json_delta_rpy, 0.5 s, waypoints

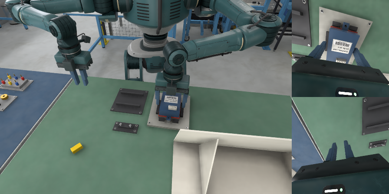R 337 -316 965, 1 0 -100, 24 97 0, 24. L 412 15 896, 0 0 -100, 26 97 0, 86. Base. Camera 910 -93 1400, -73 2 -68, 6 100 -3

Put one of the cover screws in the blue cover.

{"right": {"position": {"x": 31.9, "y": 36.7, "z": -11.8}}, "left": {"position": {"x": -2.0, "y": 10.1, "z": 38.7}, "rotation": {"roll": 0.0, "pitch": 0.0, "yaw": -5.0}}, "base": {"forward": -0.1, "left": -0.1, "turn_left": 0.0}}
